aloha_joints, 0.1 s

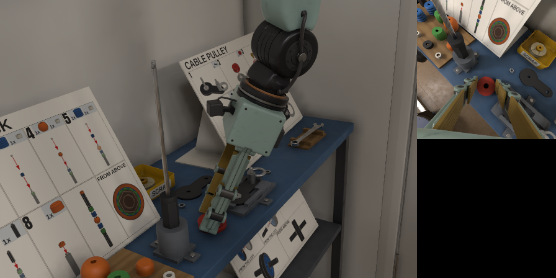R joints 19 42 127 102 20 26, 715 -108 33, 34 25 -91, 58 -81 0, 54. Torso joints 47. Camera 272 506 495, 54 -75 -38, -83 -56 -7
[0.323, 0.740, 2.217, 1.778, 0.357, 0.453, 0.30, 0.047]

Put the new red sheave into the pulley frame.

[0.324, 0.693, 2.215, 1.642, 0.349, 0.598, 0.25, 0.047]
